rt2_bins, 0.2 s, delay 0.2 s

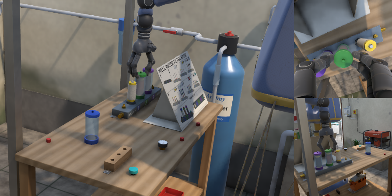R 799 -448 167, 0 0 -100, 43 90 0, 49, tips 0 -37 176, 15 34 178, -15 35 178. Base. Camera -21 1427 798, 36 -87 -35, -91 -41 8

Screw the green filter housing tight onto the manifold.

0 128 128 128 128 129 102 198 128 128 128 128 128 128 128 128 128 128 128 128
